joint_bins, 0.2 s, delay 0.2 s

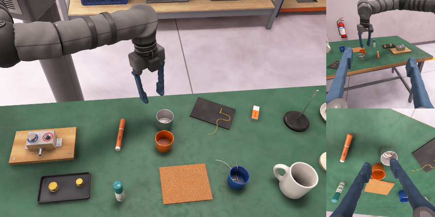R joints 100 47 -105 99 -125 98 -119, 581 -286 966, 15 -12 -98, 63 78 0, 44. L joints 7 31 6 129 -96 86 -79, 396 116 1097, 14 -99 -7, -97 -13 -19, 124. Camera 760 -855 1657, -15 60 -79, 96 28 3

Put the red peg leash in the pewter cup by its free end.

129 130 129 132 128 130 129 116 128 128 128 128 128 128 128 255
